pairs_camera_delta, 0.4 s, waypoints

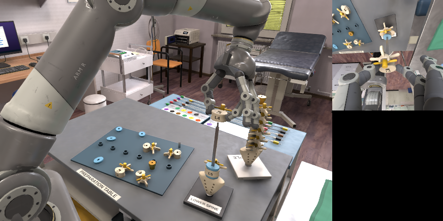R 156 0 676, -28 95 10, 72 28 -64, 40, tips 0 -33 176, 30 94 176, 0 30 178, -30 95 176. Base. Camera 1405, 1 -90 -43

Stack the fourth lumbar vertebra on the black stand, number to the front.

position x=-2 y=+91 z=+42 rotation rx=+1.1 ry=+0.7 rz=-1.3 grip=-15 thumb thumb_x=+0 thumb_y=+11 thumb_z=-3 index index_x=+0 index_y=+0 index_z=+0 middle middle_x=+0 middle_y=-17 middle_z=-4 ring ring_x=+0 ring_y=+0 ring_z=+0 | base forward=+0 left=+0 turn_left=+0.0
